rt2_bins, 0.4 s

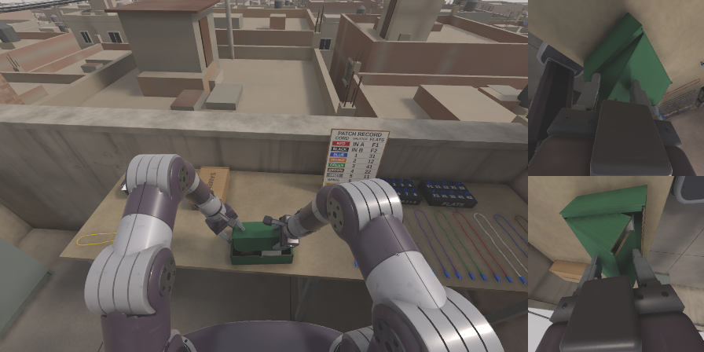R 437 -54 132, 29 33 -90, -95 2 -30, 57. L 462 104 126, -2 -37 -93, 61 -74 28, 55. Base. Camera 25 -1 837, 72 -1 -69, -1 -100 0

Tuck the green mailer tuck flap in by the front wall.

0 123 128 115 127 117 133 103 122 130 119 128 127 132 106 128 128 128
